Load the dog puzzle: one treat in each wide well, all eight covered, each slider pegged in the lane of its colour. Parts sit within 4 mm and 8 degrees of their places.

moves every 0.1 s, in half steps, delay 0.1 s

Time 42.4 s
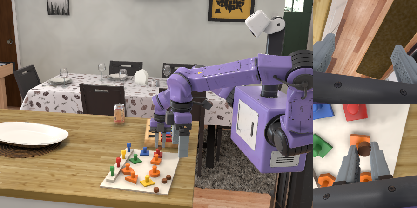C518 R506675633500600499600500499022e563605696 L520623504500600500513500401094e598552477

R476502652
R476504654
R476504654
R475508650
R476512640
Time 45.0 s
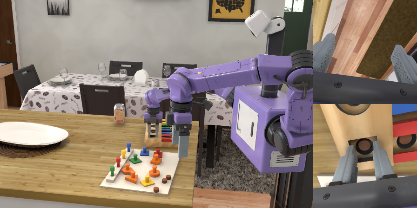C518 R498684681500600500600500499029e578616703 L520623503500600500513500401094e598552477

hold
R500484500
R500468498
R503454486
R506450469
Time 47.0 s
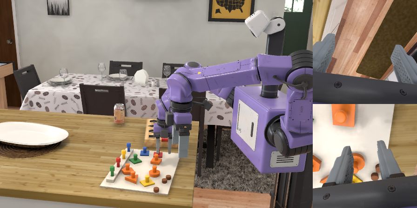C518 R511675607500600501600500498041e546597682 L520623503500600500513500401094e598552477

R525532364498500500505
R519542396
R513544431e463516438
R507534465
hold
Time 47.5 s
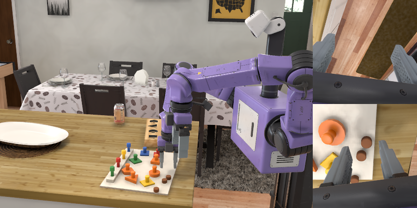C518 R516681585500600501600500498046e533594662 L520623503500600500513500401094e598552477

R501508496
hold
R500502498
hold
hold
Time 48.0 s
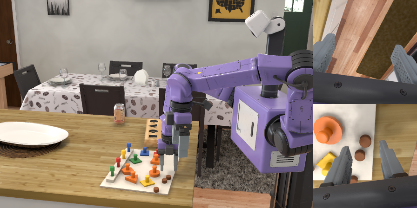C518 R516683584500600500600500498046e532595660 L520623503500600500513500401094e598552477

hold
R500516502500500500487
R502534502500500500484
R502546502
R500546500
R500534500
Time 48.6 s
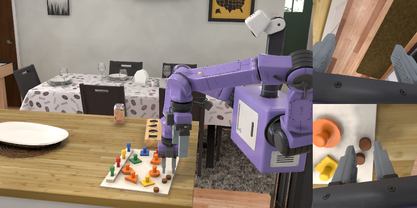C518 R516687584500600500600500498030e531597659 L520623503500600500513500401094e598552477

hold
hold
R500502500500500500470
hold
R500500500
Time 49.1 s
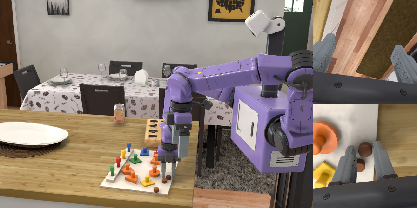C518 R516691584500600500600500498030e530599658 L520623503500600500513500401094e598552477

hold
hold
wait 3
R500482500
R499462506e510486514
R495432526e524474537
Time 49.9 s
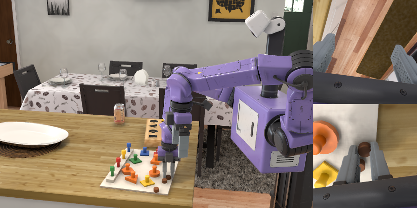C518 R516690584500600500600500498021e531598659 L520623503500600500513500401094e598552477

R492416553e541470566
R487422591e558478594
R484440621e573496613
R480464643
R478482651
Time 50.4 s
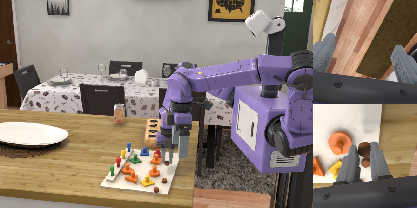C518 R514677598500600500600500498021e542595676 L520623503500600500513500401094e598552477

R478494655
R480500655
R479502657
R479502657
R479502657
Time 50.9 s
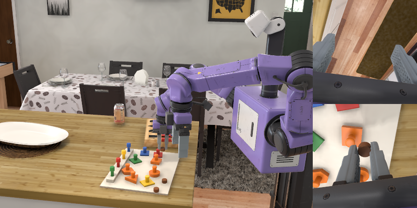C518 R510675625500600499600500498021e557601692 L520623503500600500513500401094e598552477

R477502658
R479502659
R477502658
R479502657
R479502657
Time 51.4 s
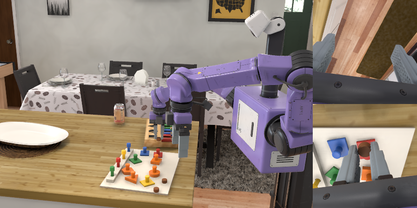C518 R505675655500600499600500498021e575612702 L520623504500600500513500401094e598552477

R479502659
R477504658
R478508655
R480514645
R485520617
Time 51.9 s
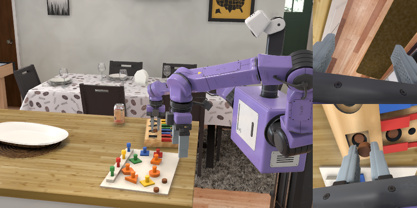C518 R501675685500600499600500498021e583619704 L520623504500600500513500401094e598552477

R488524587
R493520552
hold
hold
hold
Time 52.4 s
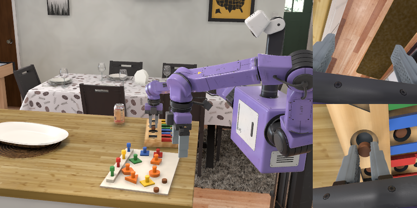C518 R498679701500600500600500498021e582618704 L520623504500600500513500401094e598552477

hold
R502510502500500500507
R502520502
R502530502
R500530500
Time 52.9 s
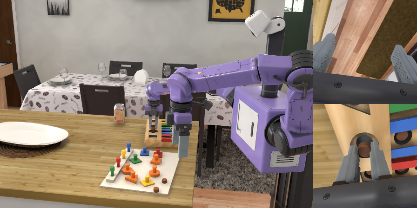C518 R499682702500600500600500498022e582618704 L520623504500600500513500401094e598552477

R500522500
hold
hold
hold
hold
R500500500500500500510
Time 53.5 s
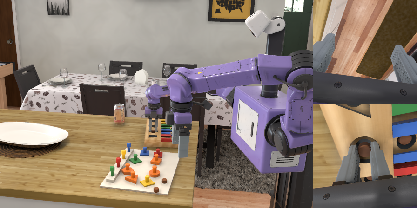C518 R499685702500600500600500498022e582618704 L520623503500600500513500401094e598552477

R500500500500500500507
hold
hold
hold
hold
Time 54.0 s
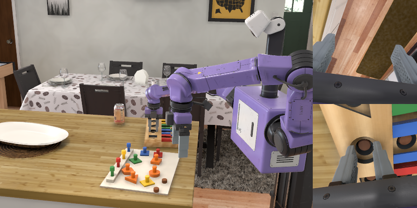C518 R499685702500600500600500498029e582618704 L520623503500600500513500401094e598552477

R500484498
R501468496
R501452484
R504448466
R507456428
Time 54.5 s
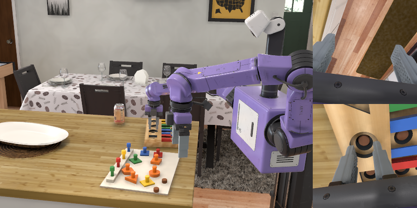C518 R499680701500600500600500498029e582619704 L520623504500600500513500401094e598552477

R512470392
R513482364
R515490352500500500503
R516496346
R518498345
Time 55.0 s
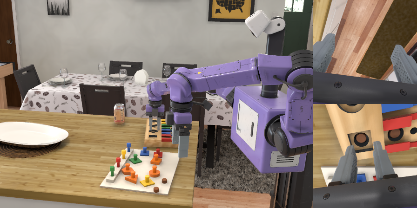C518 R501675679500600501600500498032e581618704 L520623503500600500513500401094e598552477

R519500343
R519500341e433458478
R519502341
R519502341498500500504
R517502340
